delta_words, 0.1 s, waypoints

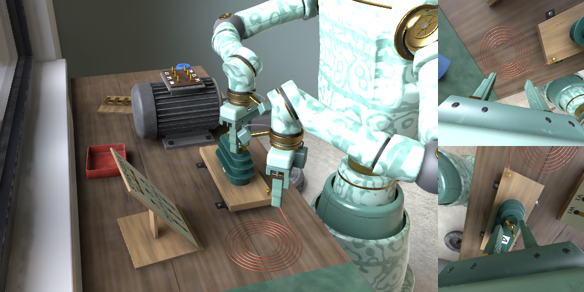R 56 579 1025, 0 100 0, -62 0 -78, 36. L 136 579 819, 0 100 0, 35 0 94, 62. Base. Camera 716, 0 49 87, 100 0 0

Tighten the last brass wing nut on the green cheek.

R right 0 L right 0 tipaway 0 B500501499
